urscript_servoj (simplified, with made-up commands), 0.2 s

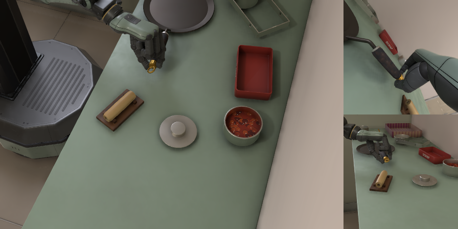R joints 19 4 113 3 -52 -28, 657 -184 51, 41 -38 -83, 91 9 41, 9, tips 19 36 149, 21 74 150, 8 54 76, -14 52 68. Torso joints 625. Camera 1009 -949 1122, -19 49 -85, 93 36 0
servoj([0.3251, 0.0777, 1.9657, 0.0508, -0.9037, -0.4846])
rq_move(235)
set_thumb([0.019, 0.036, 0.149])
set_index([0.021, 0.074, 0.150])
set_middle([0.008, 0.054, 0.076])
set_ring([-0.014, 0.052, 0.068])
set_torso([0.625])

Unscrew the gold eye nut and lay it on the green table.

servoj([0.3551, -0.0128, 1.9309, 0.1740, -0.5923, -0.5241])
rq_move(255)
set_thumb([0.020, 0.052, 0.144])
set_index([0.023, 0.058, 0.145])
set_middle([0.008, 0.053, 0.076])
set_ring([-0.014, 0.051, 0.068])
